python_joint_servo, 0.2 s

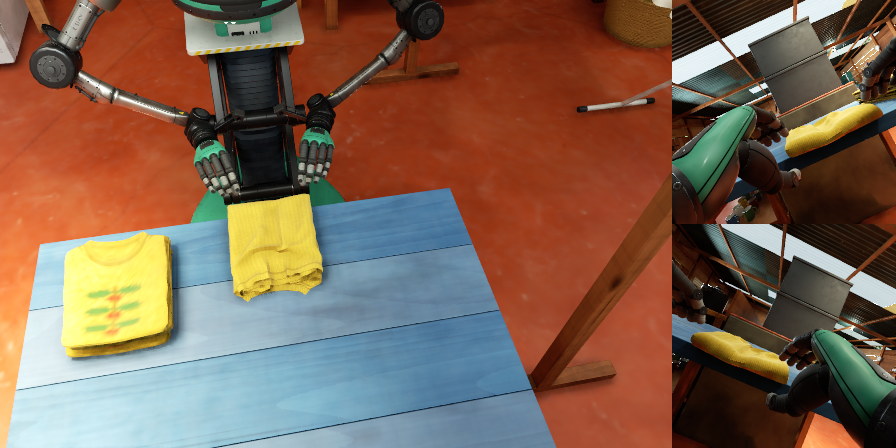R joints 28 49 -90 111 -80 -70 130, 391 -73 24, 78 30 -55, 58 -1 82, 50, tips 15 14 125, 21 79 126, 4 80 126, -12 80 122, -28 82 109. L joints 14 51 -74 112 -88 -60 130, 391 86 26, 77 -31 -55, -58 2 -82, 49, tips 15 -15 124, 21 -79 125, 4 -79 126, -13 -79 122, -28 -82 110. Torso joints 252. Base. Camera 1269 -7 988, -60 12 -79, 18 98 1
right.servo_j([0.485, 0.854, -1.577, 1.941, -1.404, -1.221, 2.261])
right.gripper.move(0.050)
right.move_thumb(0.015, 0.014, 0.125)
right.move_index(0.021, 0.079, 0.126)
right.move_middle(0.004, 0.080, 0.126)
right.move_ring(-0.012, 0.080, 0.122)
right.move_little(-0.028, 0.082, 0.109)
left.servo_j([0.236, 0.886, -1.287, 1.958, -1.535, -1.045, 2.273])
left.gripper.move(0.049)
left.move_thumb(0.015, -0.015, 0.124)
left.move_index(0.021, -0.079, 0.125)
left.move_middle(0.004, -0.079, 0.126)
left.move_ring(-0.013, -0.079, 0.122)
left.move_little(-0.028, -0.082, 0.110)
torso.move(0.252)
base.move(0.000, 0.000, 0.000)

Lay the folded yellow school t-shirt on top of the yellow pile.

right.servo_j([0.482, 0.826, -1.586, 1.875, -1.464, -1.238, 2.318])
right.move_index(0.021, 0.079, 0.125)
right.move_middle(0.004, 0.080, 0.125)
left.servo_j([0.243, 0.835, -1.305, 1.882, -1.610, -1.069, 2.324])
left.move_middle(0.004, -0.079, 0.125)
